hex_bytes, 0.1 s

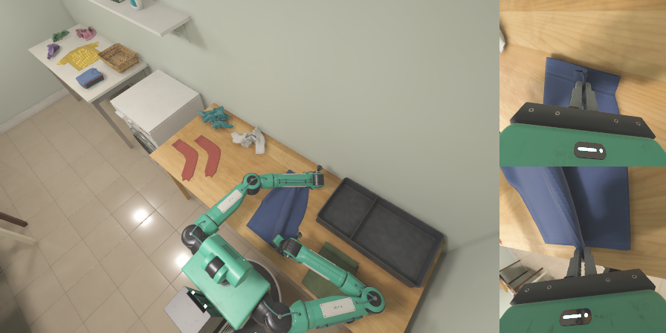R 28 1349 340, -38 86 33, 65 51 -57, 7. L 229 1369 731, -25 86 44, 69 48 -55, 5. Base. Camera 1415, -7 84 53, 100 8 0

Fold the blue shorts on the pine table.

80688483F8307FF7FEF327F2837818810802803FB6800800800
